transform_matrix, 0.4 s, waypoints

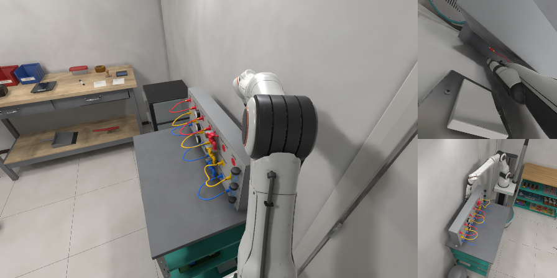R 572 -431 279, 2 -89 -45, 17 45 -88, 42, tips 79 147 106, 38 204 137, 6 218 145, -25 206 139, -57 174 121. Base. Head -23 38. Camera 21 121 795, 72 -31 -62, -40 -92 0
matrix: -0.986 0.168 0.017 0.572 0.061 0.448 -0.892 -0.431 -0.157 -0.878 -0.452 0.279; gripper: 0.042; thumb: 0.079 0.147 0.106; index: 0.038 0.204 0.137; middle: 0.006 0.218 0.145; ring: -0.025 0.206 0.139; little: -0.057 0.174 0.121
base: 0.000 0.000 0.000
head: -0.409 0.672

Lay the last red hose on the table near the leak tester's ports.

matrix: -0.997 0.080 0.008 0.582 0.034 0.500 -0.866 -0.435 -0.073 -0.863 -0.501 0.179; index: 0.038 0.204 0.138; middle: 0.006 0.217 0.145; ring: -0.025 0.205 0.139
